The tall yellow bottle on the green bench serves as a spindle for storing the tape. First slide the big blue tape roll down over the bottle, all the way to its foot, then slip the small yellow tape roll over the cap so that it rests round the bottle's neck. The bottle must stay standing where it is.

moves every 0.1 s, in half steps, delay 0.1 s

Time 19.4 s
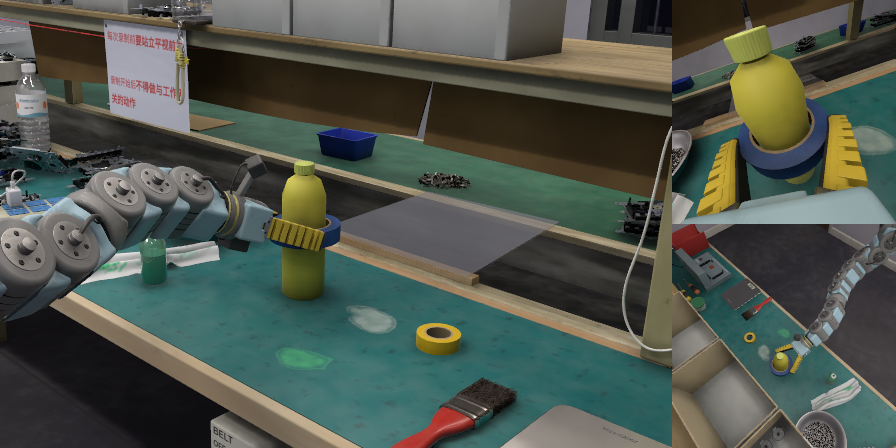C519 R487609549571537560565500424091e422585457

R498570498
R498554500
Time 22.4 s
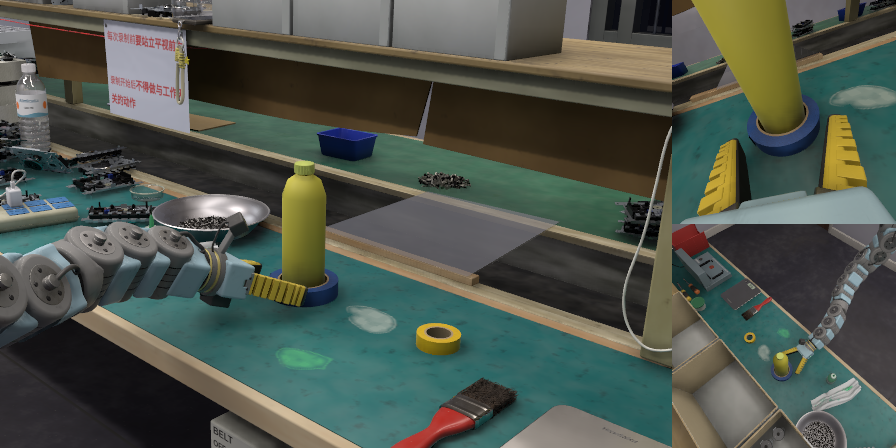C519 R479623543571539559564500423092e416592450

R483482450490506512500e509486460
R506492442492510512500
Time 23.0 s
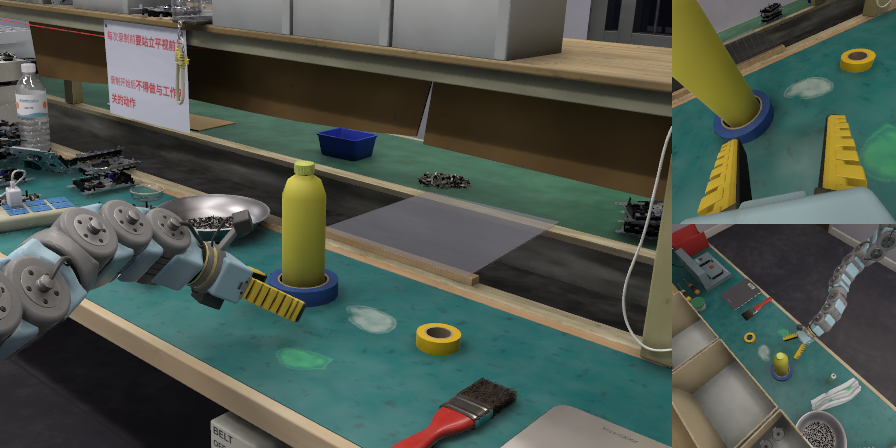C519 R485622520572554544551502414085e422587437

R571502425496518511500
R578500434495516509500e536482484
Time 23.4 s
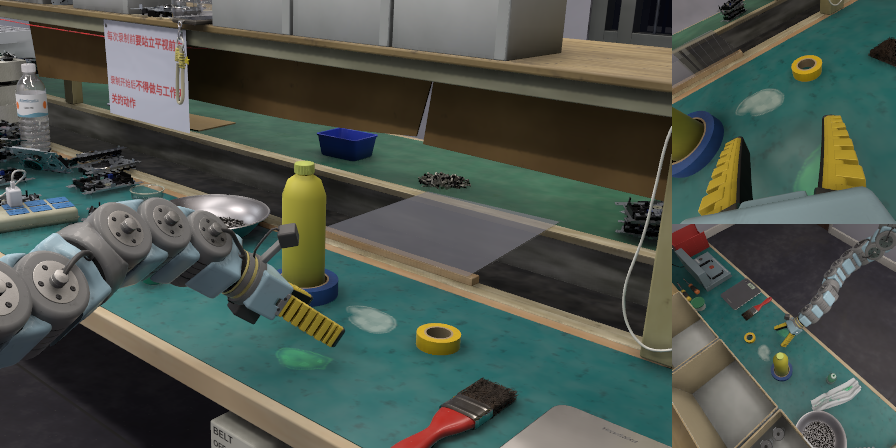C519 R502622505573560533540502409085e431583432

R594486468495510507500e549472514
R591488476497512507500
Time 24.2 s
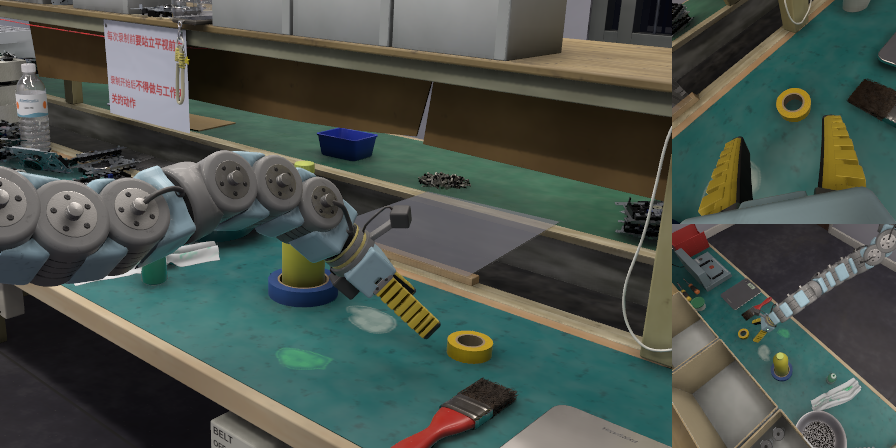C519 R532616506570570514519501402085e445570456

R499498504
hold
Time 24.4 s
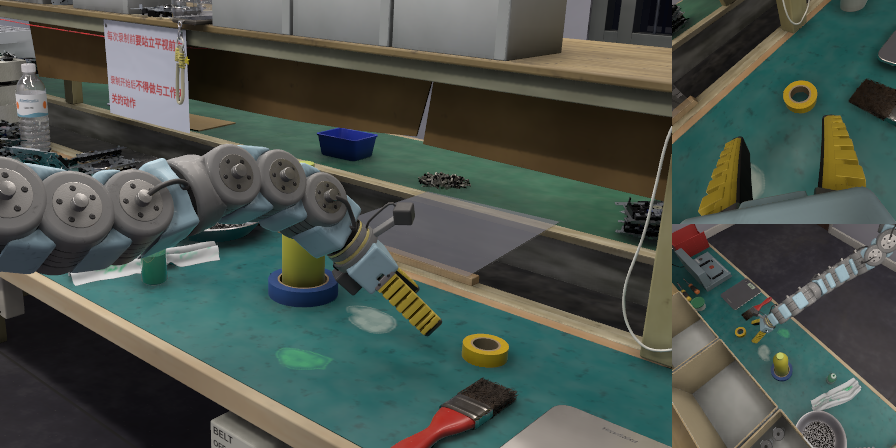C519 R532617506570570514519500402085e445569457

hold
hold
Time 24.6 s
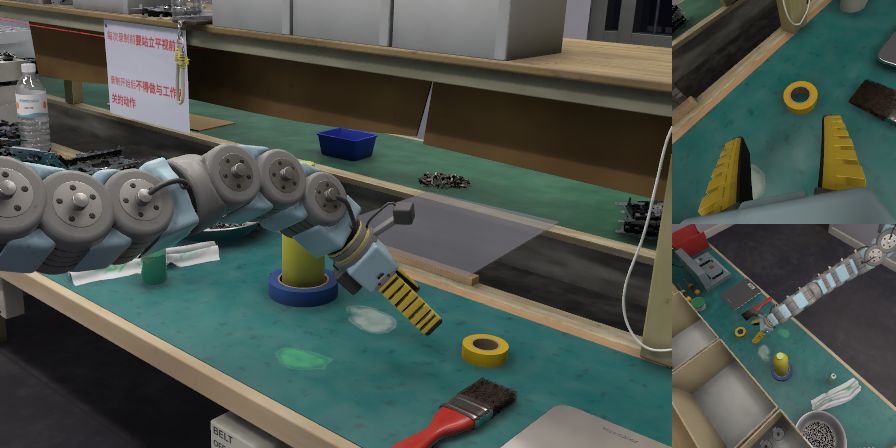C519 R532616506571569514519500402085e445569457

hold
R524502496500504500500
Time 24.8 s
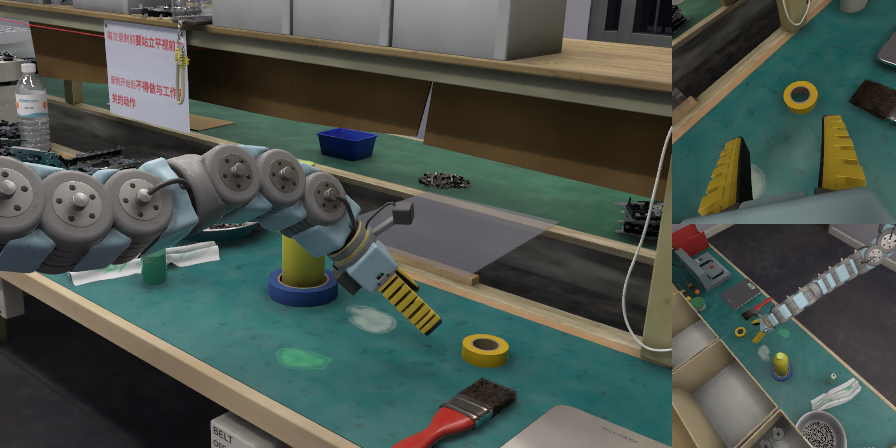C519 R532616506571569514519500402085e445569457

R549506488500508500500
R558508482498510500500
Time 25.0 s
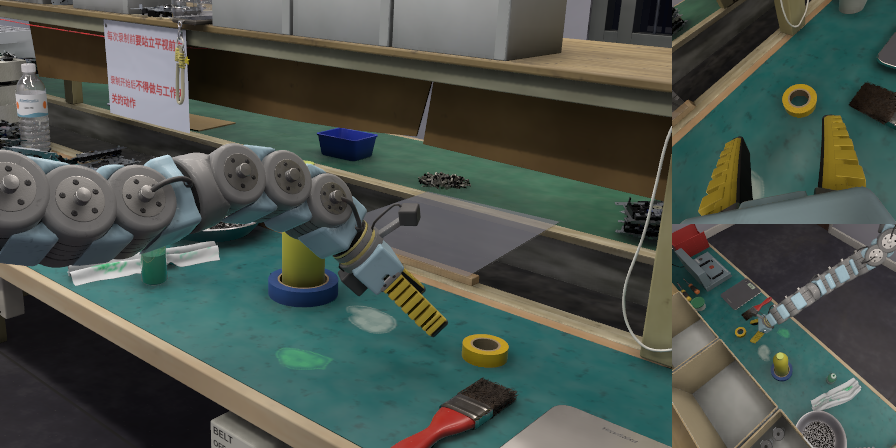C519 R538617505571569512516501401085e447567461

R551508477498510500500
R537498482500510500500e522482525
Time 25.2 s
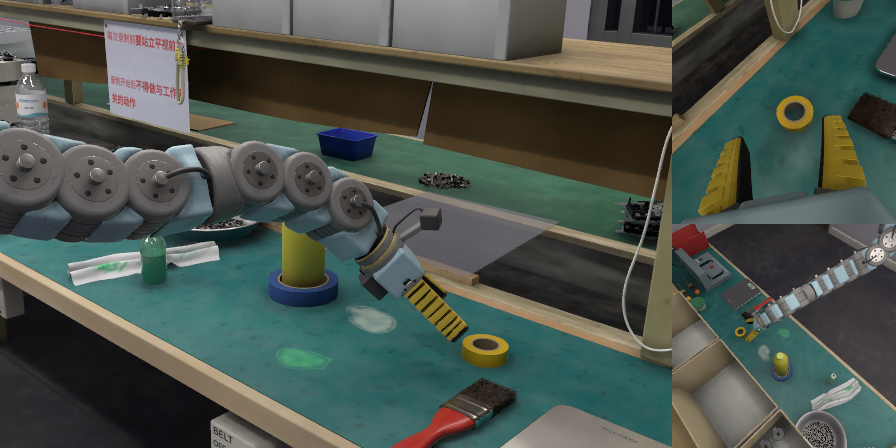C519 R544618503571570509512500401085e450563466

R528486487e520488509
R518490489498504500500e511488506
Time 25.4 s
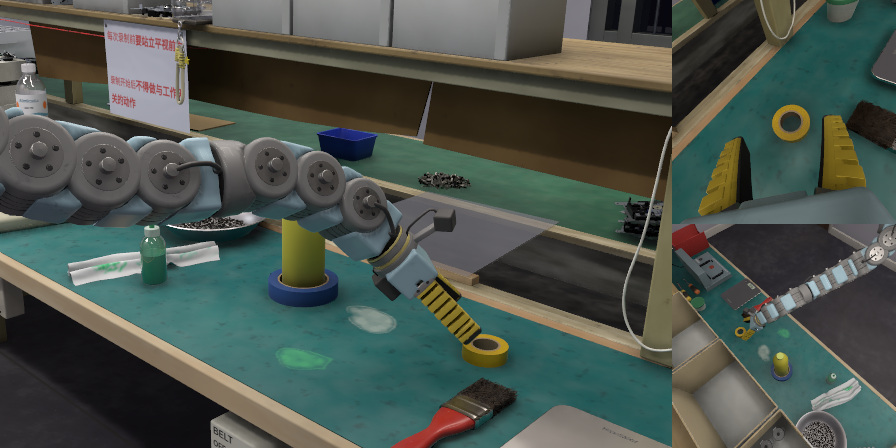C519 R548616501572569507509500400085e452562467

R508496497e505492507
Re501496504
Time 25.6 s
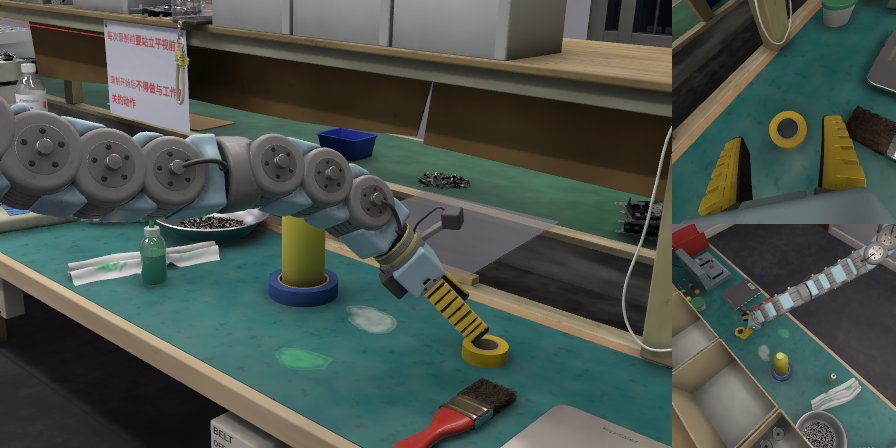C519 R548616501571570506509500400085e453561468

hold
hold
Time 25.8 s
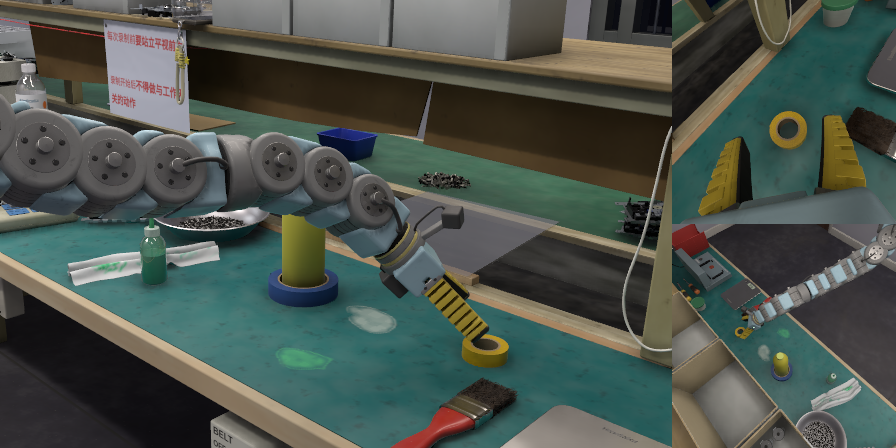C519 R548616500571570506509500400085e453561468

hold
R512516498
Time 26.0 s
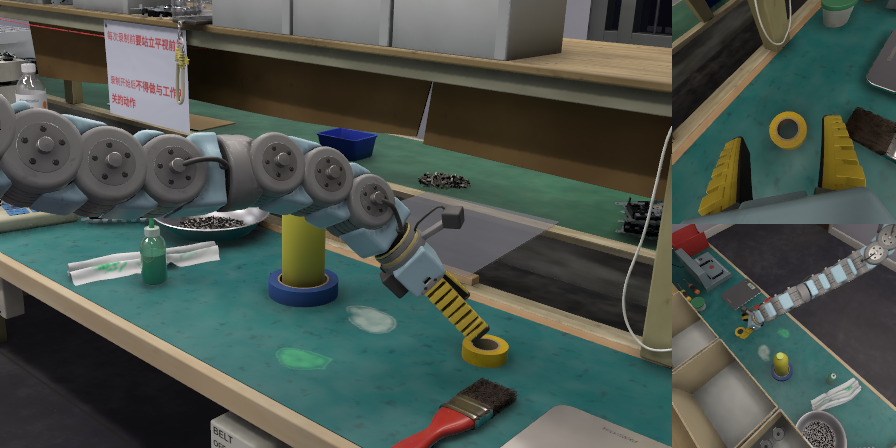C519 R548616501571570506509500400085e453561468

R522534496e518486525
R520538499
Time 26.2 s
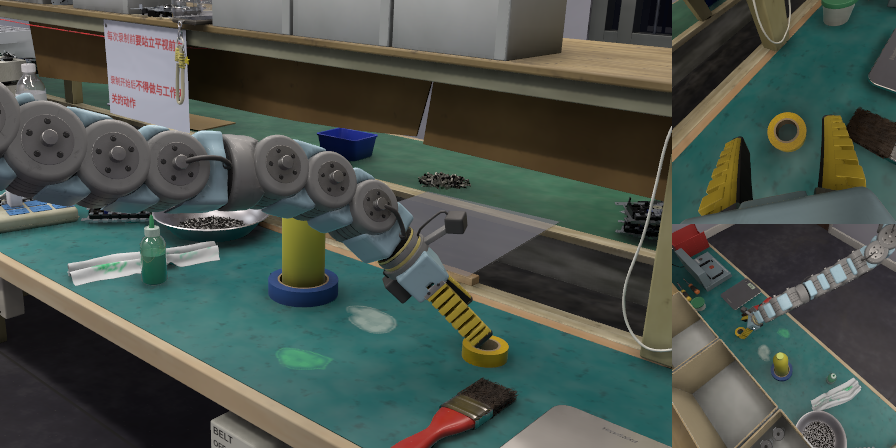C519 R551620500572570506509500400085e455559471

R516536497
R510532500
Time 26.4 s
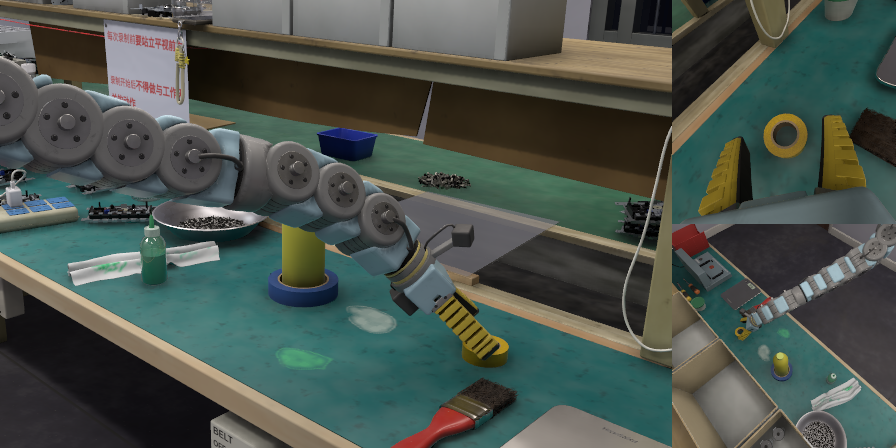C519 R552624500572570506508499400085e458557474

R508522501
R504514499
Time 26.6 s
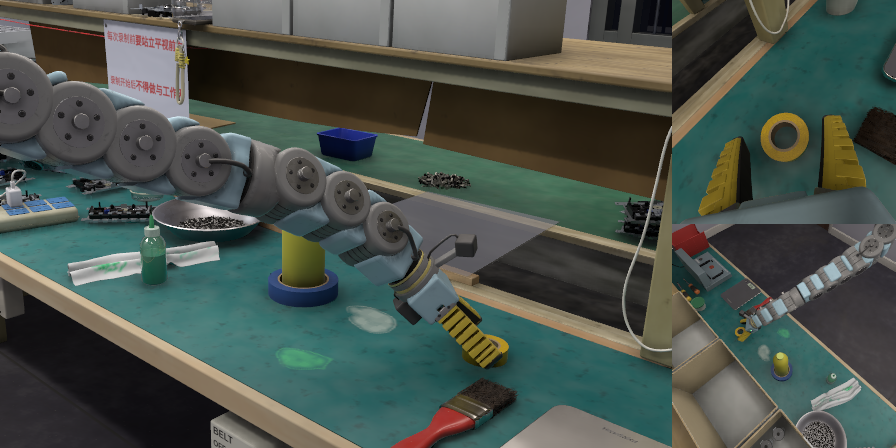C519 R553626500572570506508499400085e460559474

hold
hold
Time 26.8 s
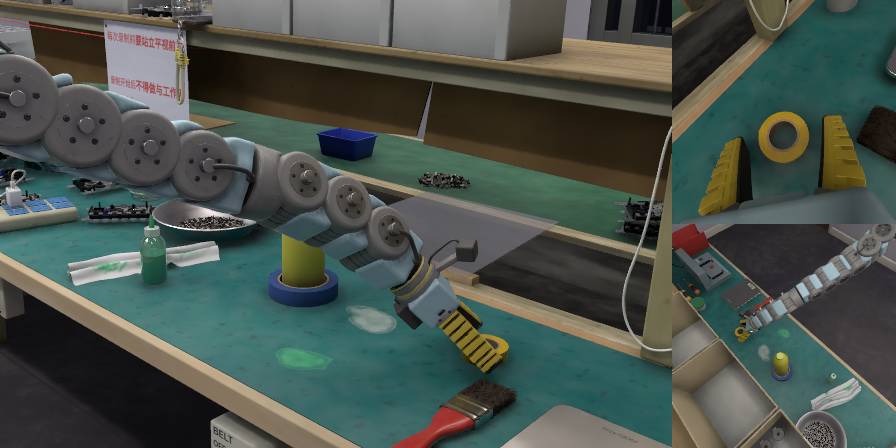C519 R554627500572569506509500400085e460558473

hold
hold
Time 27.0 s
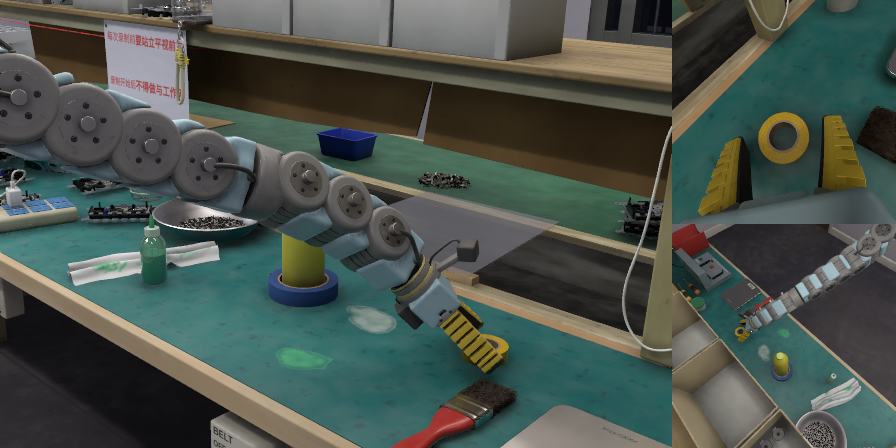C519 R553627500572570506509500400085e460558473

hold
R500500500500500500467
hold
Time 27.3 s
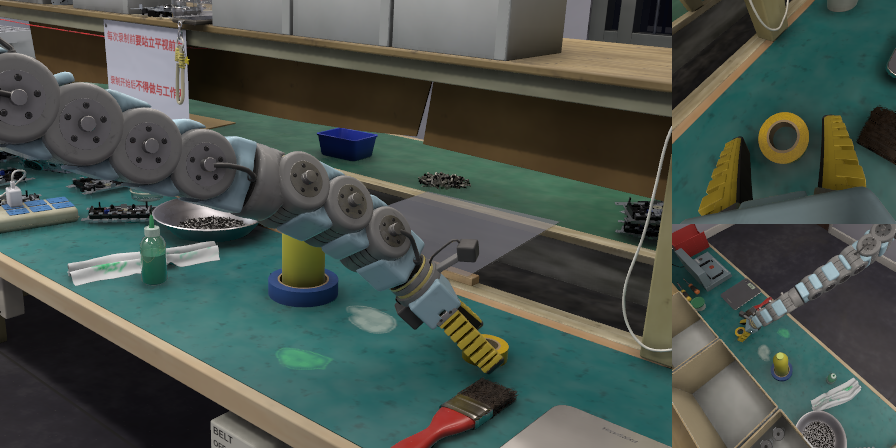C519 R553627500572570506509500400081e460558473

hold
hold
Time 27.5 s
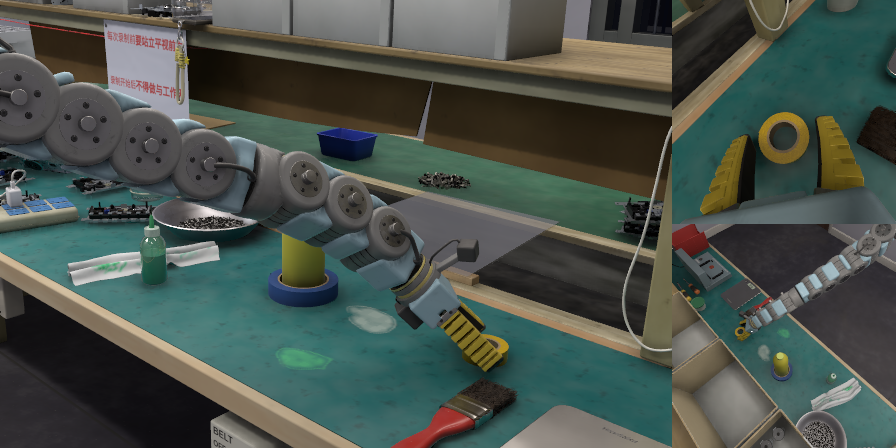C519 R554627500572570506509500400058e460558473

hold
hold
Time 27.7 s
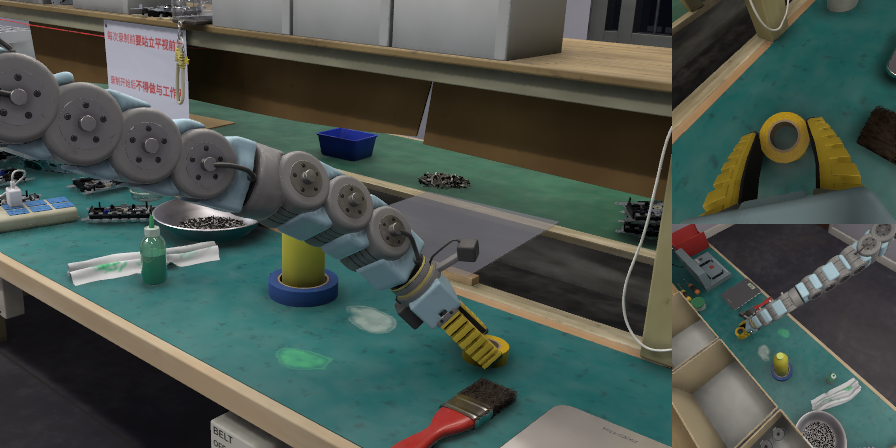C519 R554627500572570506509500400057e460558474

hold
hold
R498486498
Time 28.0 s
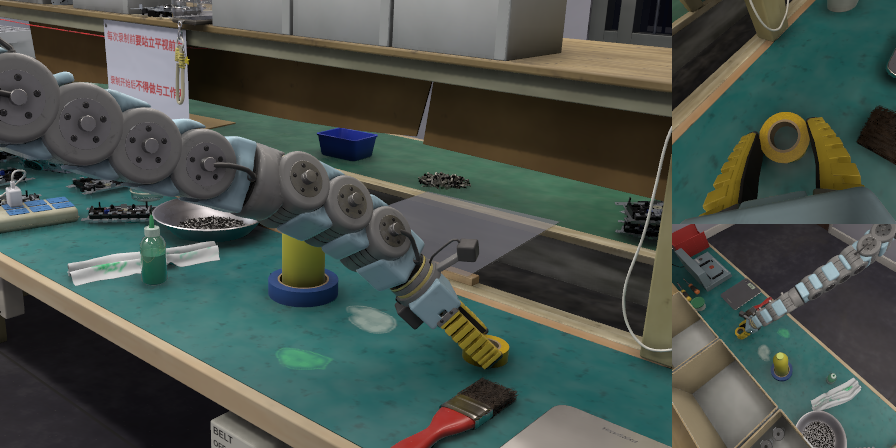C519 R554627500572570506509500400057e460558473

R498458500
R491436510e475472508
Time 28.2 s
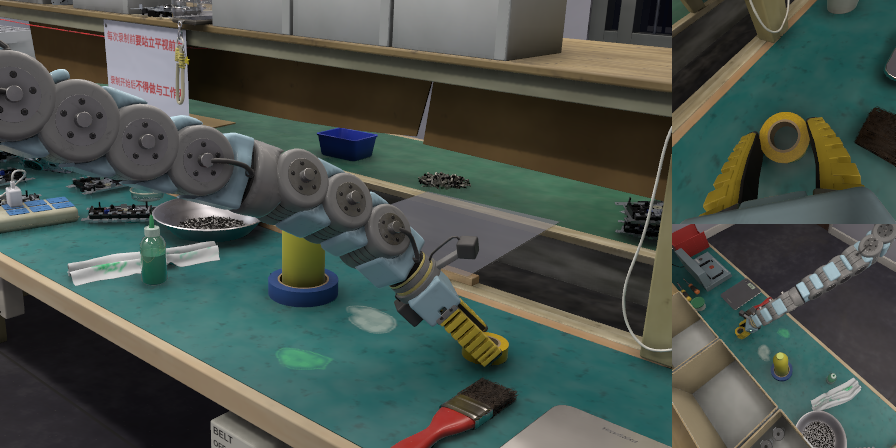C519 R553623500571570507509500400057e459555474

R478426526e465486506
R462426539
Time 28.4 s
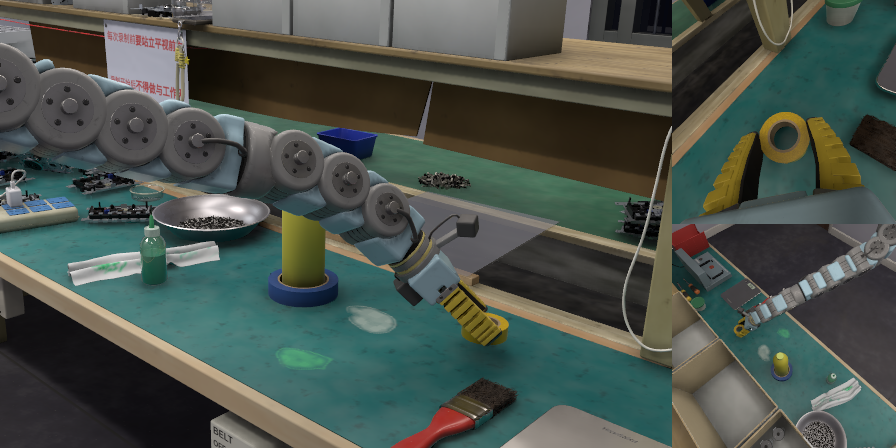C519 R550613504571570507509500400057e455554475

R453428548
R450428553500502498500
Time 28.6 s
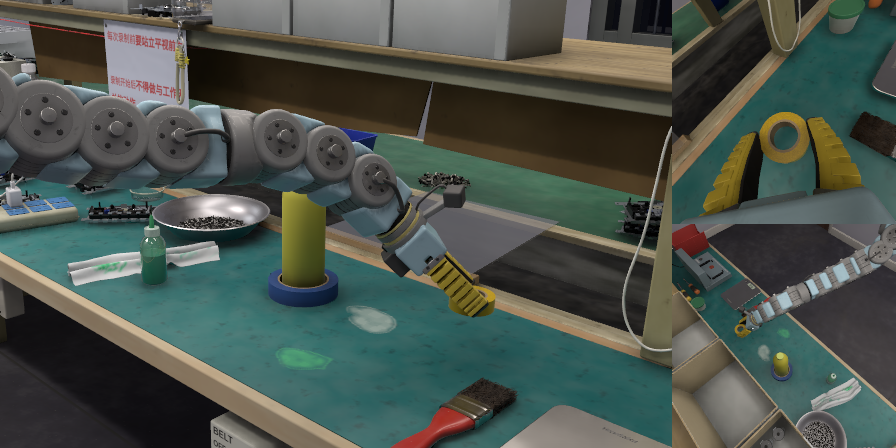C519 R546607508571570506509500400057e451554474

R450428553500504498500
R450432553
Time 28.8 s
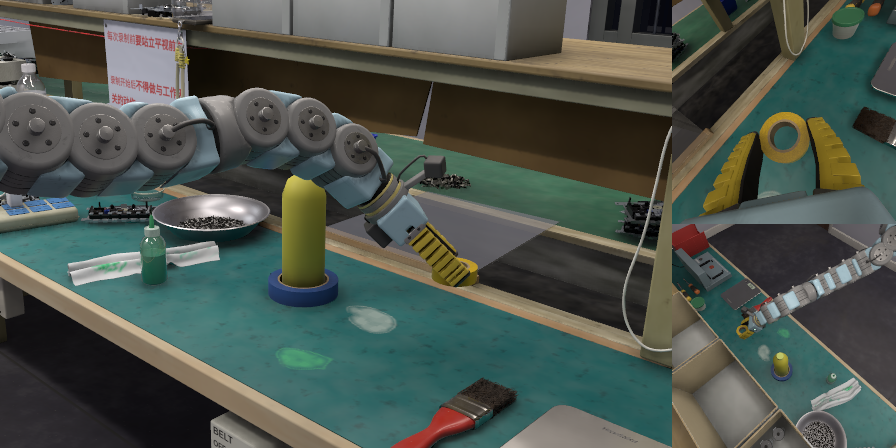C519 R540598514572569506508500400057e448554475

R448430553500504500500
R444428554500506500500
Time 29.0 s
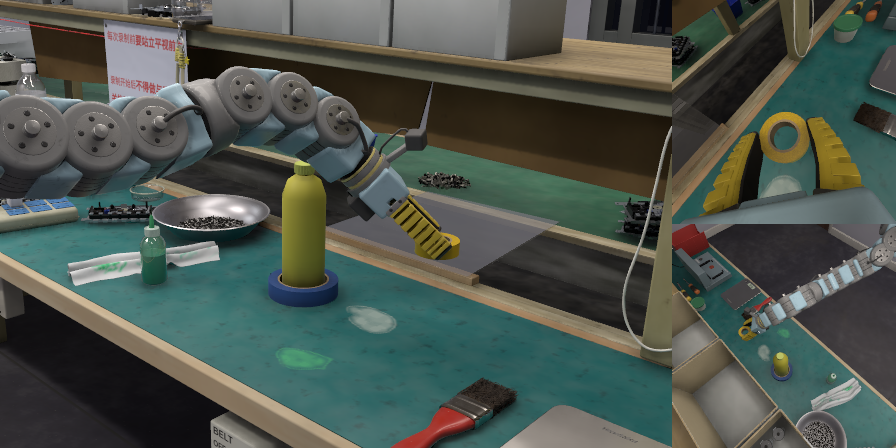C519 R534591520572569505507500400057e445551477

R444432550500510500500
R441432548500512500500
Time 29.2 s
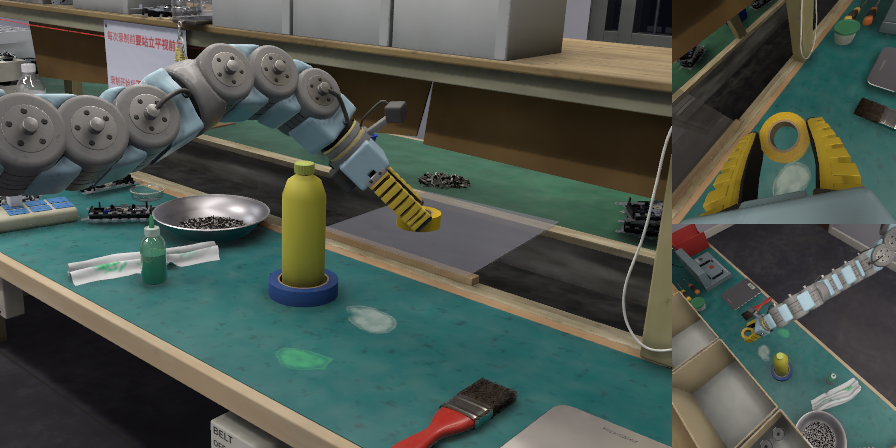C519 R526582526572569502503500400057e442548482

R439434547498512502500
R437432547500512500500
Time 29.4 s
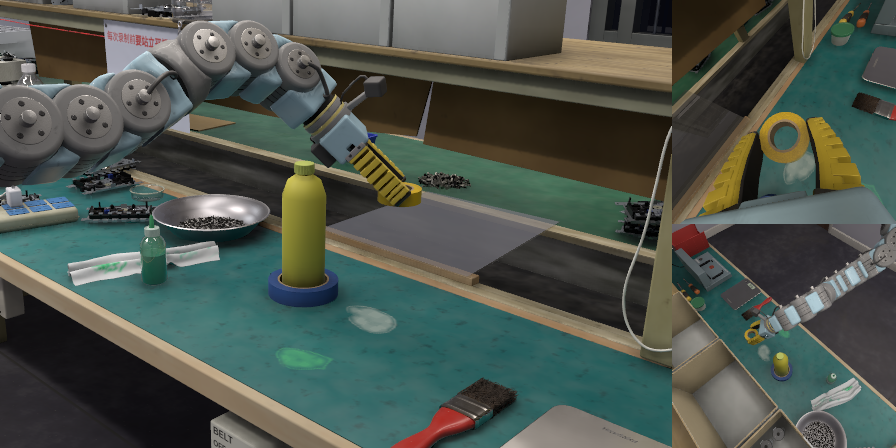C519 R520576530572570500500500400057e438545488

R437434547500512500500
R430446544498510500500
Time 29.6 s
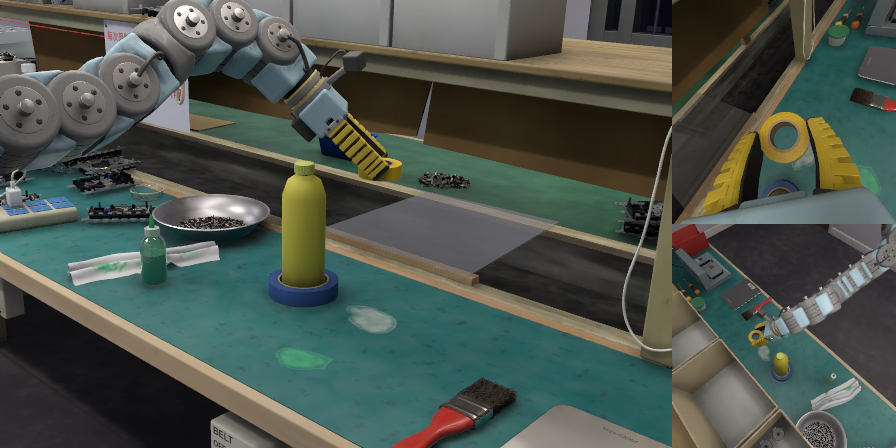C519 R513569535572569498496500400057e433541494

R421460550
R413482547500498500500
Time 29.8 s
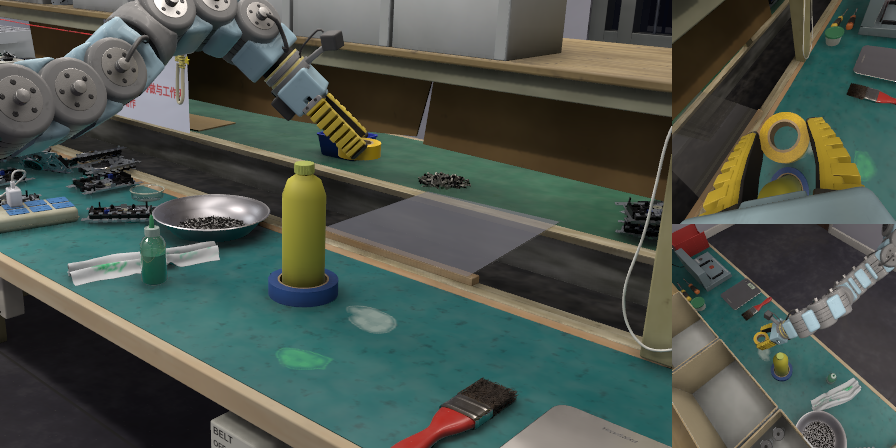C519 R504564541572569496495500400057e427538499

R412504543500492500500
R421516536498490500500
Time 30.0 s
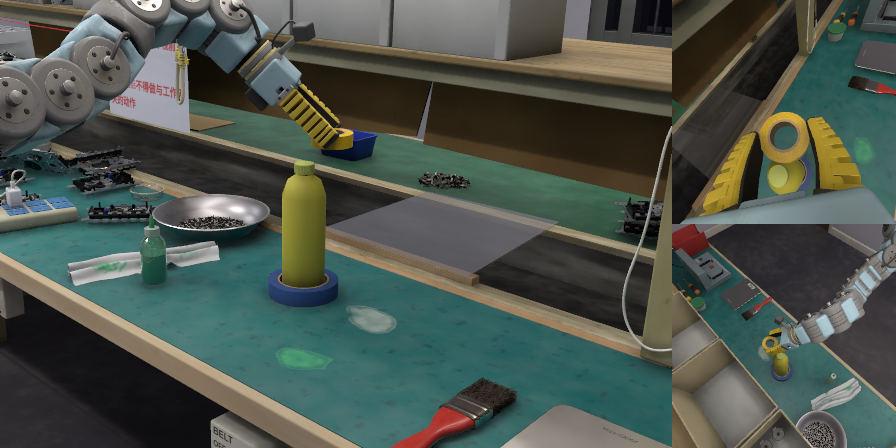C519 R492565547572569500500500400057e421540500

R437520533500490500500
R464522524500492500500
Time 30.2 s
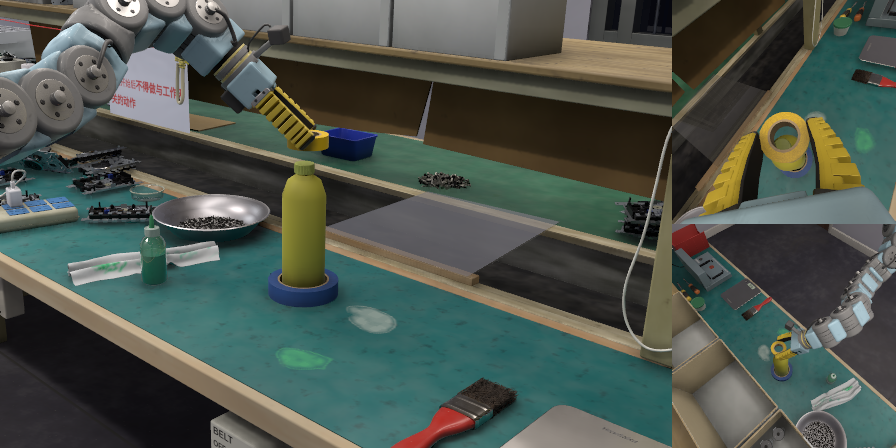C519 R486568550572569502503500400057e417543501

R500524512
R519522505
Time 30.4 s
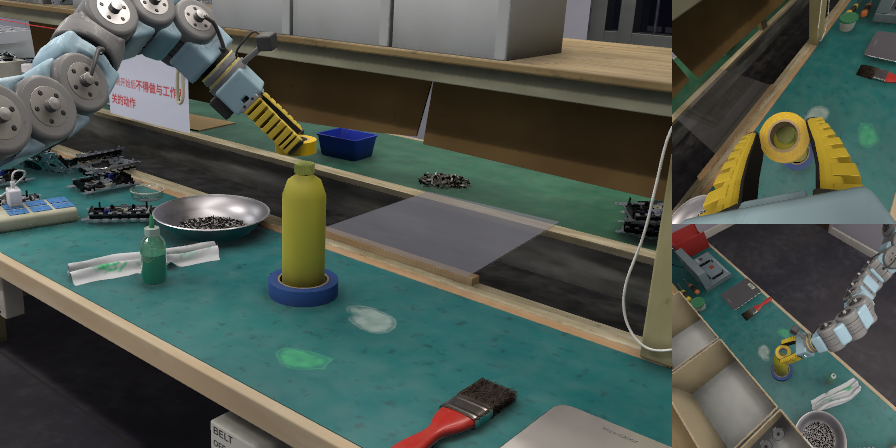C519 R486570551572569503504500400057e416544501

R516512499
hold
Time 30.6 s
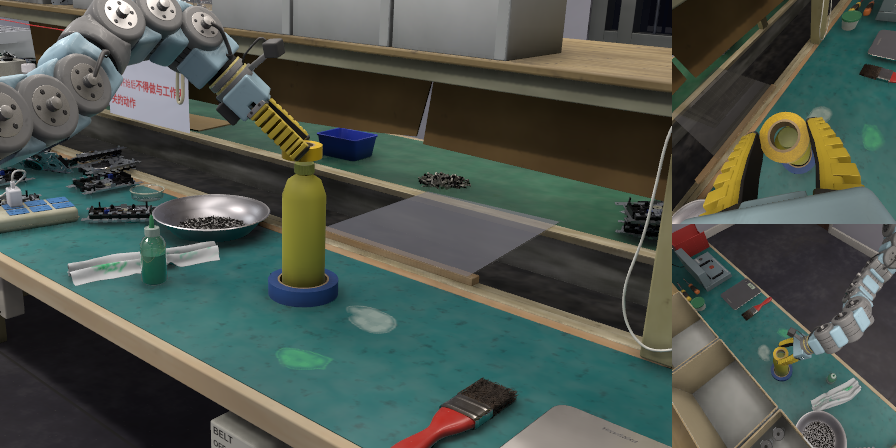C519 R488571551572569503504500400057e417545501

R500500500
hold
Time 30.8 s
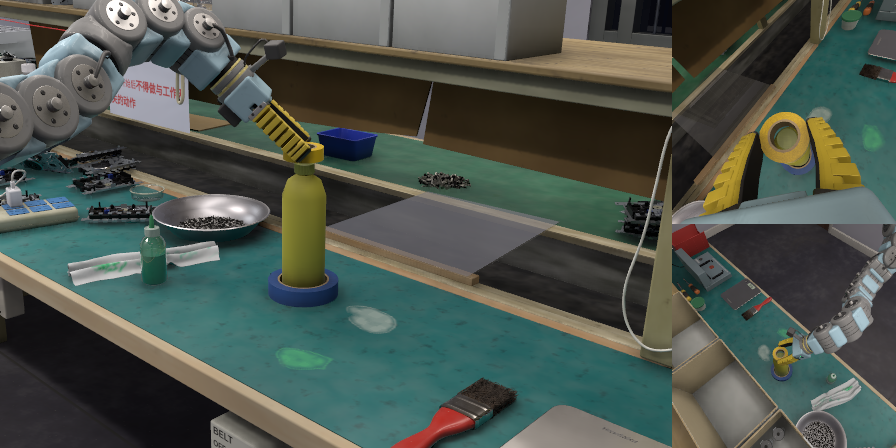C519 R488571551572569503504500400057e417545501

hold
R502500500
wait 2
R500506500
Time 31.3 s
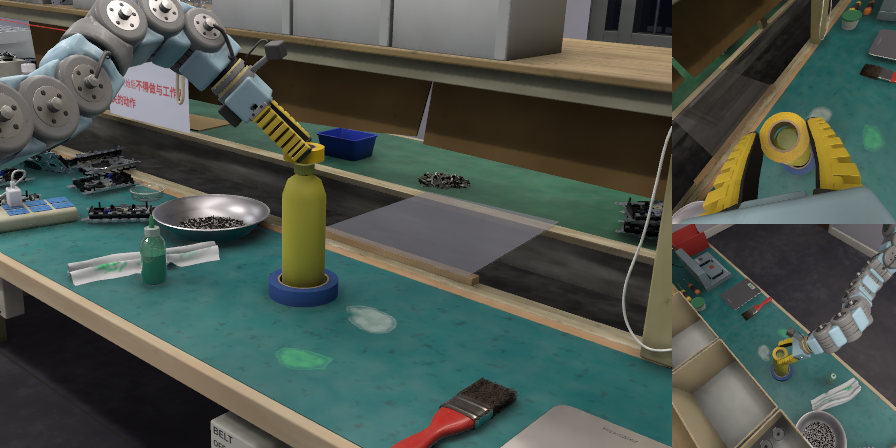C519 R489571551572569503504500400057e417545501

R502512500
R502516500
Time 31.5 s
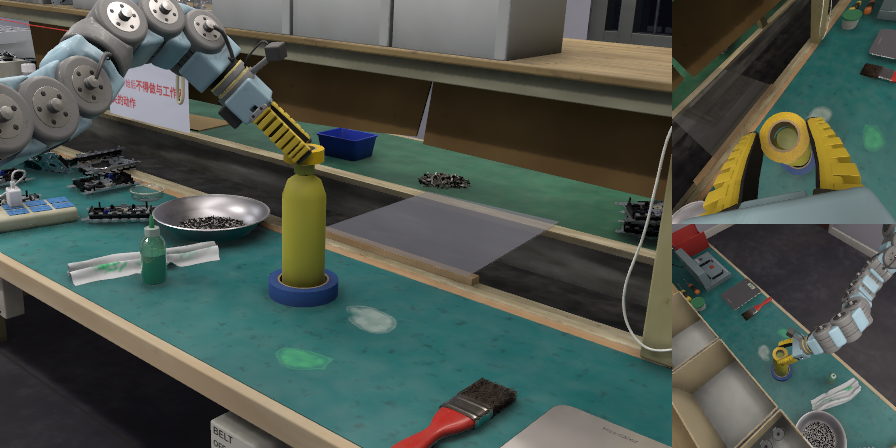C519 R489573551572569503504500400057e417545501

R500518500
R498520500
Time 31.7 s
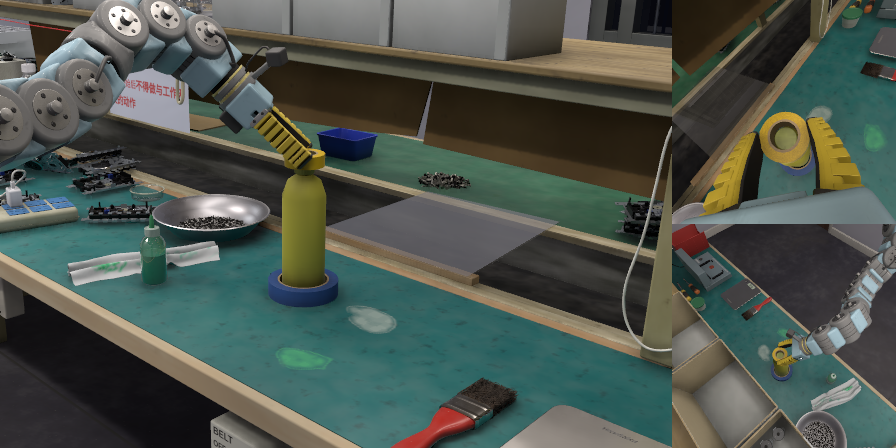C519 R489575551572569503504500400057e417547501

R500522500500498500500
R500514502
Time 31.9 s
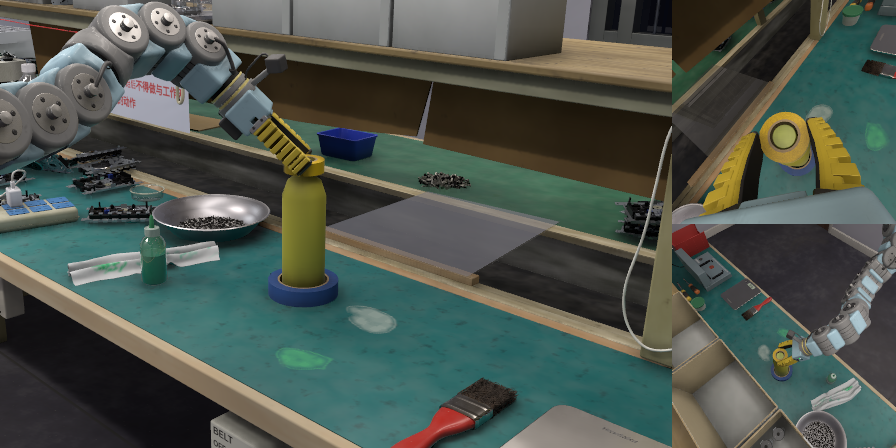C519 R489577551572569503505500400057e417548500

hold
R498500502
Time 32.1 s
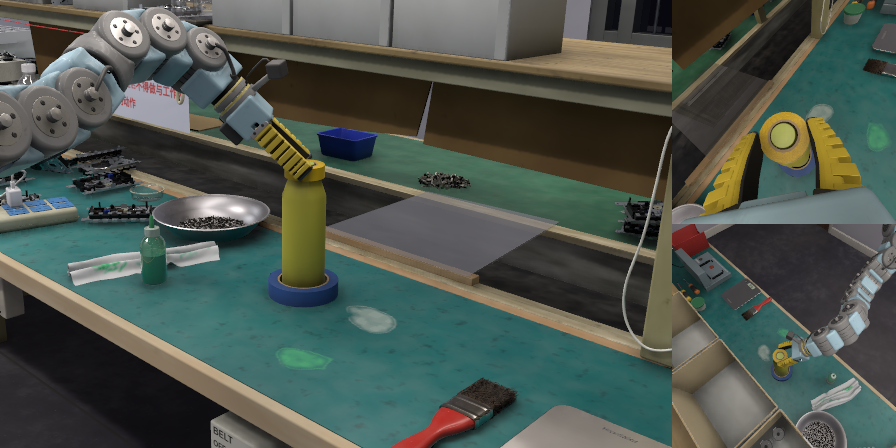C519 R489578551572569503505500400057e417548500

hold
R500500498500500500524
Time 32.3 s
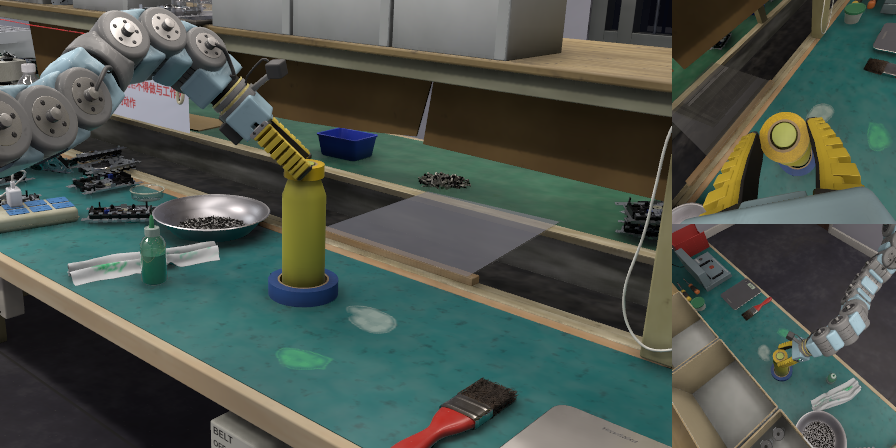C519 R489578551572569503505500400057e417548500

hold
hold
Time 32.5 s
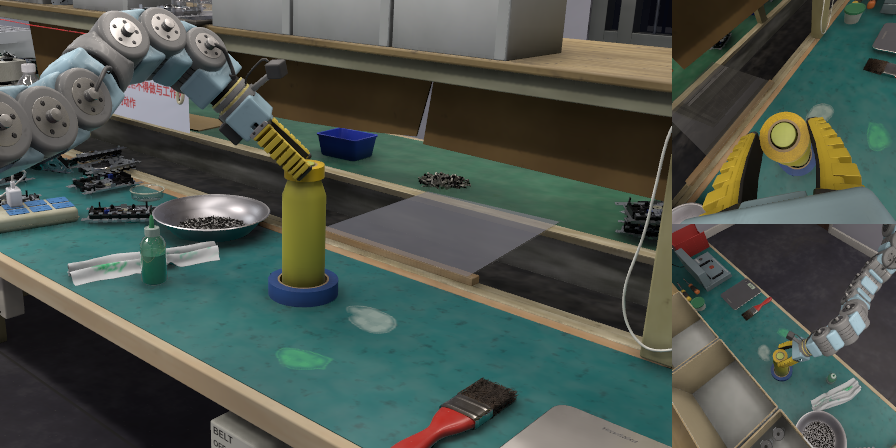C519 R489578551572569503505500400072e417549500

hold
R500498502500500500505
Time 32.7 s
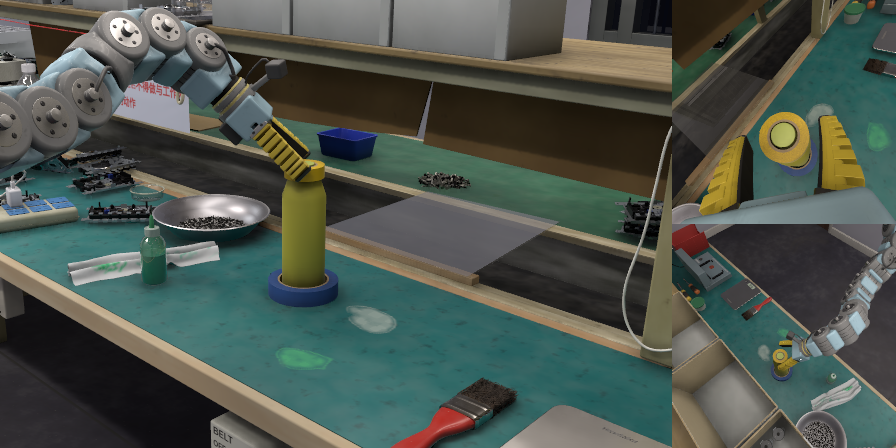C519 R489578551572569503505500400083e417548500

R490486500
R475472498500500500507
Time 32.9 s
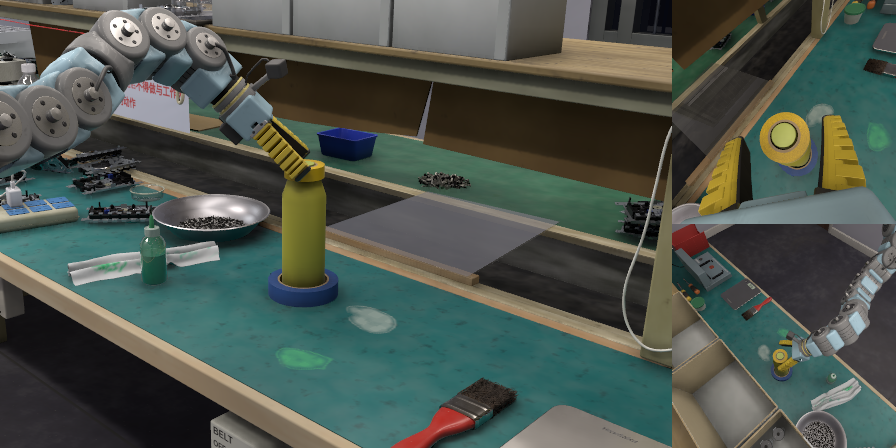C519 R488577551572569503505500400085e417548500

R459462499
R449456498
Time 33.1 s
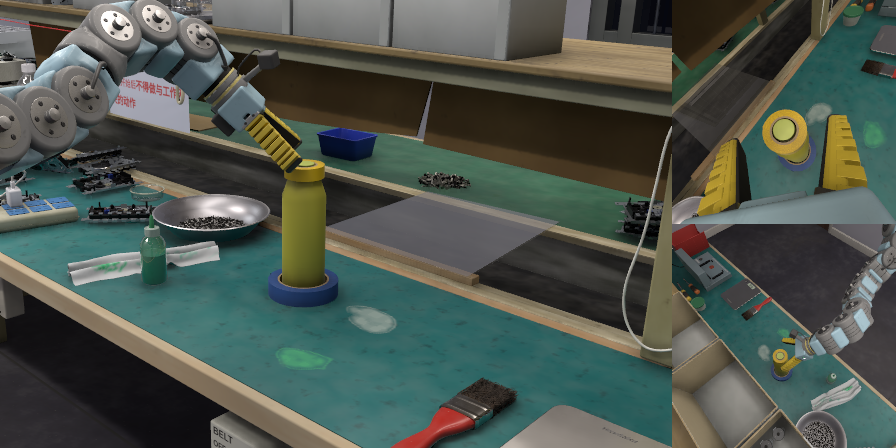C519 R482571551572569504505500400092e415547499

R445456499
R447466497
